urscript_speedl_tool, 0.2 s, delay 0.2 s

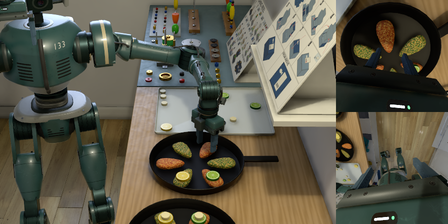R -443 539 1234, 0 100 0, -97 0 -24, 110. L 125 948 1308, 0 100 -1, 62 -1 -78, 57. Base. Camera 1014, 0 53 85, 100 1 0

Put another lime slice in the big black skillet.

speedl(in_tool([0.000, 0.000, 0.000, 0.00, 0.00, 0.00]), a=5) # right
rq_move(0) # right
speedl(in_tool([0.220, -0.073, 0.001, 0.00, -0.01, 0.12]), a=5) # left
rq_move(123) # left
set_base([0.000, 0.000, 0.00])
